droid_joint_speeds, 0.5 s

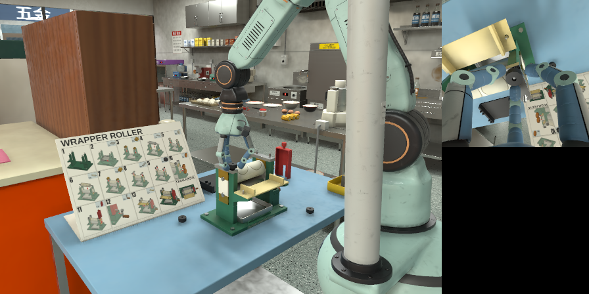R joints -11 12 122 -2 41 -28, 383 76 198, 0 0 -100, 76 65 0, 32, tips 0 -24 146, 21 12 146, -21 12 146. Torso joints 310. Base. Camera -286 672 501, 74 -61 -27, -64 -77 0

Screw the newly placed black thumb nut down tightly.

[0.00, -0.01, 0.01, 0.00, -0.02, -1.92, 0.83, 0.000, 0.009, 0.000, -0.008, -0.004, 0.000, 0.008, -0.004, 0.000, 0.000, 0.000, 0.000, 0.000]
